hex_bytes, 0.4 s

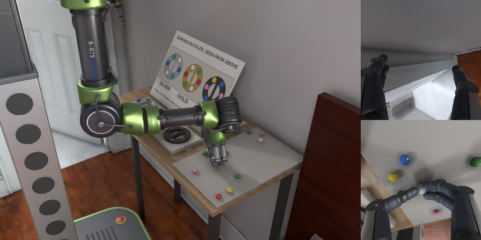R 105 737 899, 0 100 0, 32 0 -95, 8, tips 0 -13 129, 12 12 131, -12 11 131. L -302 490 1813, 9 66 75, 16 73 -66, 126, tips 0 75 145, 12 -74 147, -12 -74 147. Base. Camera 749, 0 54 84, 100 1 0

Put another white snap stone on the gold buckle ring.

73B50C65D80080F6C0FFF800800800800800800800800800800800800800800800000800800800800800800800800800800800800
